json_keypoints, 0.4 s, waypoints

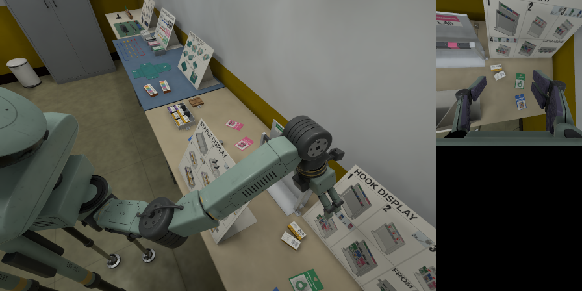R 895 -117 330, 38 -7 -92, 31 -93 20, 87. Base. Camera 601 -372 847, 6 68 -73, 99 -11 -2
{"arm": {"points": [848.7, -108.8, 440.1, 878.0, -66.9, 319.0, 911.4, -166.8, 340.2]}, "base": [0.0, 0.0, 0.000]}

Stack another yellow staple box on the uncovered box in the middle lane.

{"arm": {"points": [881.6, -104.5, 309.5, 896.5, -51.8, 190.0, 936.9, -150.8, 199.6]}, "base": [-0.1, 0.1, 0.000]}
